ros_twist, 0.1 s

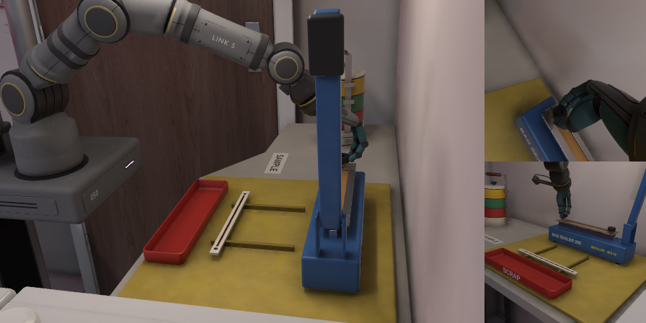R 656 75 121, 0 0 -100, 96 29 0, 18, tips 10 24 104, 18 55 105, 3 54 105. Base. Camera 716 -824 491, -26 89 -39, 97 25 -7

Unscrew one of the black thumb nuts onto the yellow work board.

twist: {linear: {x: 0.000, y: 0.000, z: 0.000}, angular: {x: 0.00, y: 0.00, z: 0.00}}
gripper: {position: 0.003}
thumb: {thumb_x: 0.000, thumb_y: 0.000, thumb_z: 0.000}
index: {index_x: 0.000, index_y: 0.000, index_z: 0.000}
middle: {middle_x: 0.000, middle_y: 0.000, middle_z: 0.000}
cmd_vel: {linear: {x: 0.000, y: 0.000}, angular: {z: 0.00}}
